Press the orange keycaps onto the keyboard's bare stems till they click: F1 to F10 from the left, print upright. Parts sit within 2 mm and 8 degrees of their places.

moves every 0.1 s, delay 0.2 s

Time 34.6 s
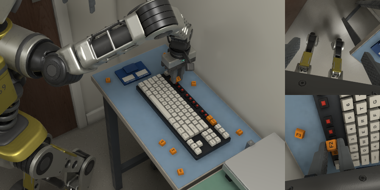C549 R529749485500600501416501446018e507645437 L441710539500600500587500450110e373669559

hold
R501500501500500500495
R503499504
R507499508499500500500
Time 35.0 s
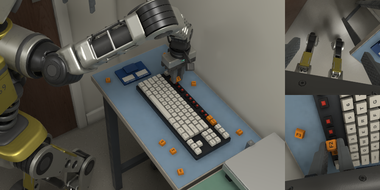C549 R529749485500600501416500446017e507645437 L441710539500600500587500450110e373669559

R512501513
R515504517
R513510514
R508514510
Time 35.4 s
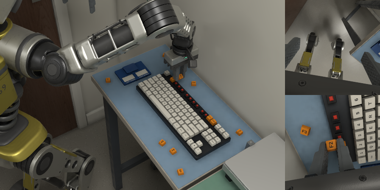C549 R532749489500600500416500446017e508647440 L441710539500600500587500450110e373669559

R503517506
R501517503
R500513501
R500507500
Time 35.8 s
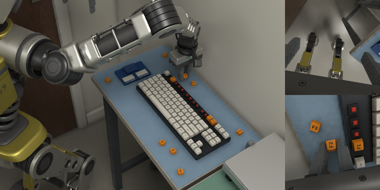C549 R536755493500600500416500446017e510652446 L441710539500600500587500450110e373669559

R500503500
R500501500500500500510
R500501500500500500507
hold
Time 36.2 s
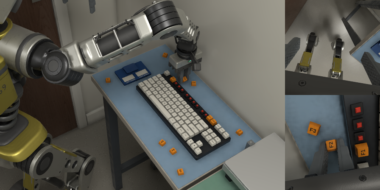C549 R536758494500600500416500446017e511654447 L441710539500600500587500450110e373669559

hold
hold
hold
R500499499
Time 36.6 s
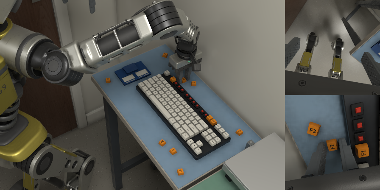C549 R536759494500600500416500446024e511654447 L441710539500600500587500450110e373669559

R501499499500500500487
hold
hold
hold
R500499500
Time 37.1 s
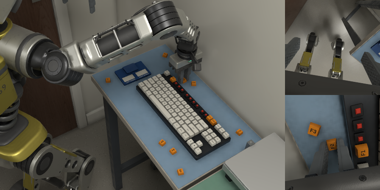C549 R536758493500600500416500446016e511654447 L441710539500600500587500450110e373669559

R500492500
R499483499
R495469495
R491462490e490478476
R485477482e492482475
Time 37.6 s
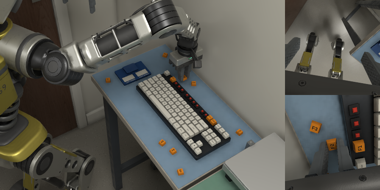C549 R535753493500600500416500446016e510652445 L441710539500600500587500450110e373669559

R482499478499500500490e494489481
R487511485
R495512494
R499507498500500500500
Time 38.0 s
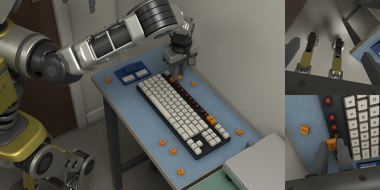C549 R529746486500600500416500446016e506644436 L441710539500600500587500450110e373669559

hold
hold
hold
hold
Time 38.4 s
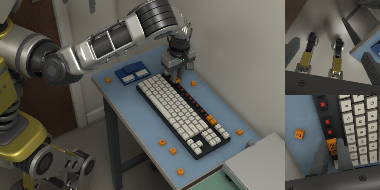C549 R528748485500600500416500446016e507645436 L441710539500600500587500450110e373669559

hold
R500503502500500501500
R500505503500501502500
R500506502
R500507501
R499508500
R500510500
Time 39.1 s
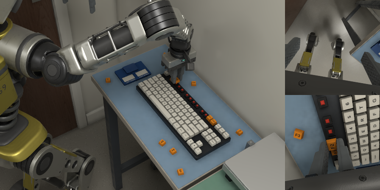C549 R528750486499600500415499447016e508646437 L441710539500600500587500450110e373669559

R500515500
R500519500
R500515501500500500500
hold
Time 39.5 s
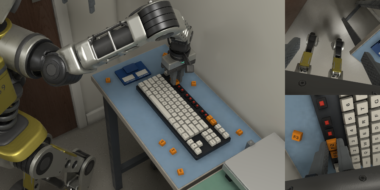C549 R528752485499600500415499447017e508648438 L440710539500600500587500450110e373669559

hold
R500508501
R500502501
R500501501
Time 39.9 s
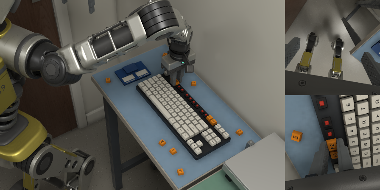C549 R528752485499600499415499447016e508648438 L440710539500600500587500450110e373669559

R500500501501500500510
R500500501501500500508
hold
hold
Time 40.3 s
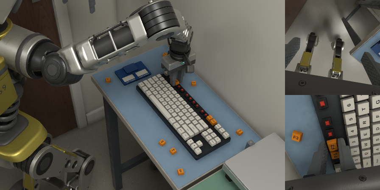C549 R528752485499600500416499446026e508647438 L441710539500600500587500450110e372669559

hold
R500497500
R500494500500500499500
R500491500
R500491500
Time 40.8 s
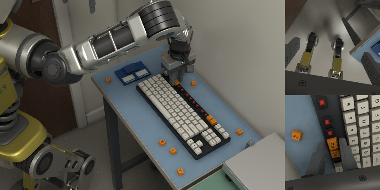C549 R528751486499600500415499447024e508647437 L441710539500600500587500450110e373669559

R500495500
R500498500
hold
R500500500501500500476
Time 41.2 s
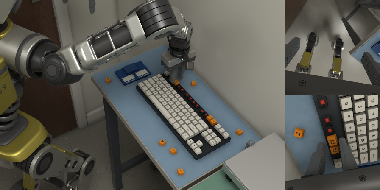C549 R528749486499600500415499447024e507645436 L441710539500600500587500450110e373669559

hold
hold
hold
hold
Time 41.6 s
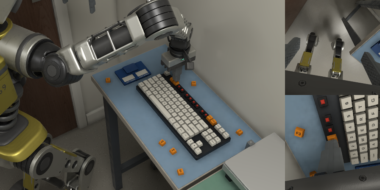C549 R528748486499600501415500447000e507645436 L441710539500600500587500450110e373669559

hold
R501503499499500500500
R501506498498500499500
R501507499
R500507500
R500508500
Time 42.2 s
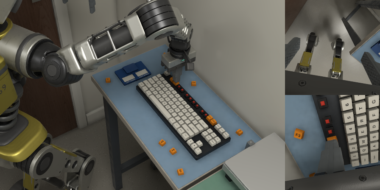C549 R528750485500600500415500447000e507646437 L441710539500600500587500450110e373669559

R500511500
R500514500
R500517499
hold
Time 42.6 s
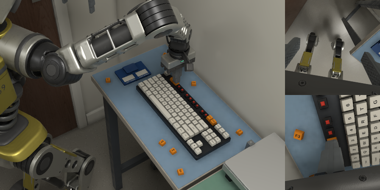C549 R528751485501600499416500446000e507646438 L440710539500600500587500450110e373669559

hold
L503501501
R500517500
hold
R500515500
R500509500501501502500
R499502500502501503500
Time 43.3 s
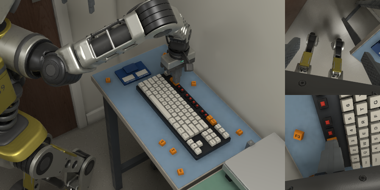C549 R528751485501600499416501446000e507646439 L440710539500600500587500450110e373669559

R499497500501500502500
R499493500
hold
hold
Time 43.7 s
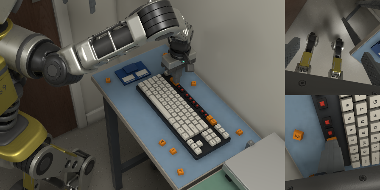C549 R528750485499600500415499447000e507646437 L441710539500600500587500450110e373670559

hold
hold
R501500501500492500524
R502499501500482500500
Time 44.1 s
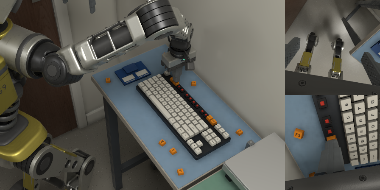C549 R528749485499600500415499447000e507645436 L441710539500600500587500450110e373669559

R502499499500468500500
R501499499501455500500
R500500498500448500500
R499500497500445500500
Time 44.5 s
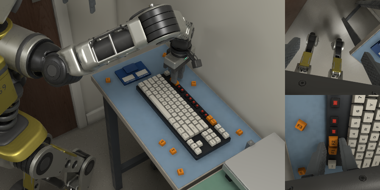C549 R529748485499600500440499420024e508647434 L441710539500600500587500450110e373669559

R499501497500445500500
R499500497501445500500
R500500497500445500500
R501500497500445499500
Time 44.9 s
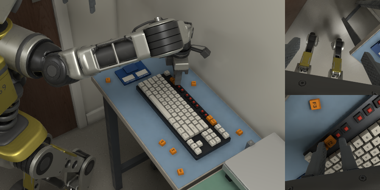C549 R529748484499600499518499402024e511653428 L441710539500600500587500450110e373669559

R502501498500444500500
R502501499500444500500
R504501500500445500500
R506501501500445500500
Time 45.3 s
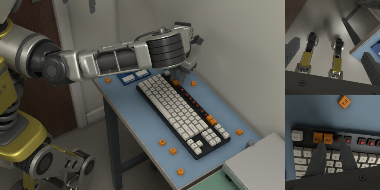C549 R529748483500600499585499448024e512658423 L441710539500600500587500450110e373669559

R508502501500445501500
R510501503500445501500
R511501504500444500500
R511501505501444500500
